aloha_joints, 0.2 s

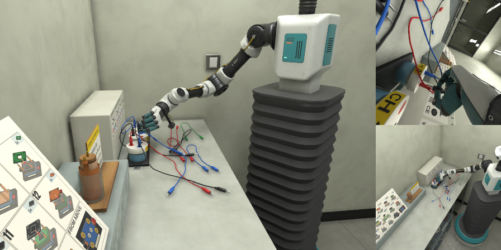R joints -3 43 98 82 -20 -118, 544 -413 130, 90 -33 -30, 35 94 3, 0, tips 18 34 107, 19 54 109, 7 45 62, -10 43 55, -23 42 50. Torso joints 452. Base. Camera 1158 448 512, -69 -65 -33, -69 73 0
[-0.057, 0.745, 1.707, 1.430, -0.343, -2.067, 0.00, 0.018, 0.034, 0.107, 0.019, 0.054, 0.109, 0.007, 0.045, 0.062, -0.010, 0.043, 0.055, -0.023, 0.042, 0.050, 0.452, 0.000, 0.000, 0.000]

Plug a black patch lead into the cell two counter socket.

[-0.052, 0.732, 1.690, 1.473, -0.338, -2.132, 0.00, 0.019, 0.046, 0.099, 0.022, 0.039, 0.100, 0.007, 0.045, 0.062, -0.010, 0.043, 0.055, -0.022, 0.042, 0.051, 0.452, 0.000, 0.000, 0.000]
